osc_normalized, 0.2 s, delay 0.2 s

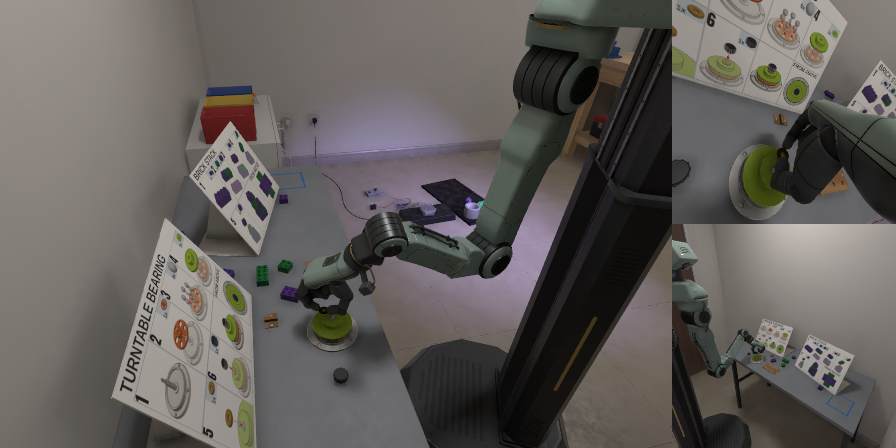R 466 269 62, 1 0 -100, 100 -2 1, 8, tips 22 36 129, 24 73 131, 8 53 79, -13 51 70. Base. Camera 268 847 716, 23 -79 -56, -96 -28 0

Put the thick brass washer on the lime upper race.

[-0.007, 0.001, 0.000, 0.001, 0.000, 0.009, 0.92, -0.001, -0.012, 0.003, 0.000, 0.000, 0.000, 0.000, 0.000, 0.000, 0.000, 0.000, 0.007, 0.000, 0.000, 0.000]
